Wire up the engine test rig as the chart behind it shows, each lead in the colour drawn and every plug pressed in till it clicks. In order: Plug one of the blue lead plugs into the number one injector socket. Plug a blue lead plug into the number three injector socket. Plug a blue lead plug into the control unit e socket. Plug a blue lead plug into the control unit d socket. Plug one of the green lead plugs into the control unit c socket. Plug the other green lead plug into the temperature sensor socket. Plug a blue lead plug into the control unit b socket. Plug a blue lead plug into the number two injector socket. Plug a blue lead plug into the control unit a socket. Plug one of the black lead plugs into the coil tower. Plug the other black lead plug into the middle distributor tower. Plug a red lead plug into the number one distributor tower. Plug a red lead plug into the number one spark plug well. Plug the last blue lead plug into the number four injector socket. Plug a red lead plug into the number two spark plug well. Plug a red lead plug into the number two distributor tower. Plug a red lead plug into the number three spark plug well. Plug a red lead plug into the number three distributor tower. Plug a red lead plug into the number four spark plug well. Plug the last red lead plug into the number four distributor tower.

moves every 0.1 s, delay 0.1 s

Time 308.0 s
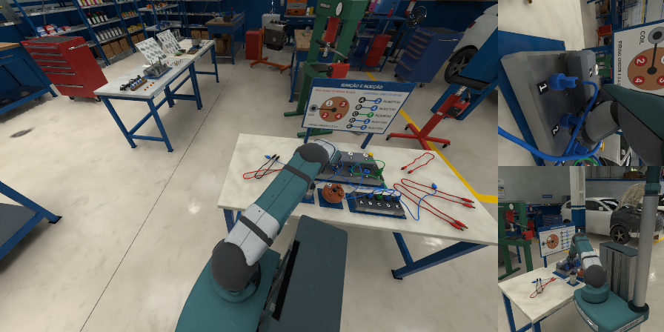C546 R627679428563578496502503600010t515531624i515565625m506546562e548587346 E435546

R493479501500499500500m500498507
R490467501m500499508
R489459500500499500500t500499501m500500504
R491461499m500501504
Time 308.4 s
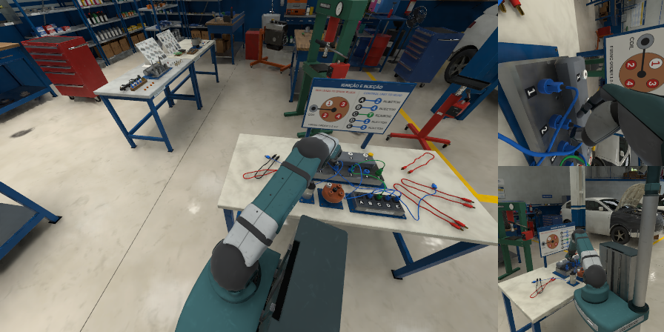C546 R624670428563578497501503600012t515528624i515566626m506544570e546581345 E435546

R496475500m500500502
R499491500m500500502
Rm500500502
hold
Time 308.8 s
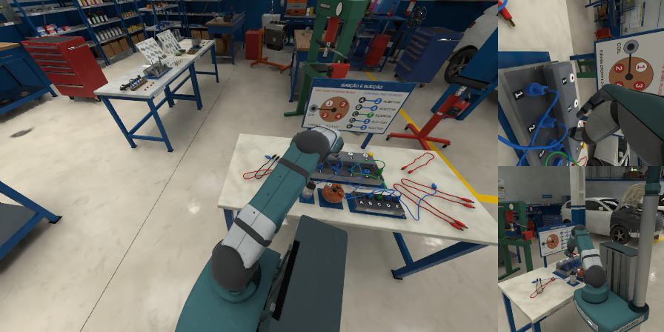C546 R623661428563578497500503600012t515528625i515566626m506544572e543574342 E435546

R497498498499500500500t500501500i500498500m500500502
R481489489496499504500t501508498i501493498m500499500
R466480481493499507500t500503500i500497500m500500501
R472482484t501509498i501492498m500500499
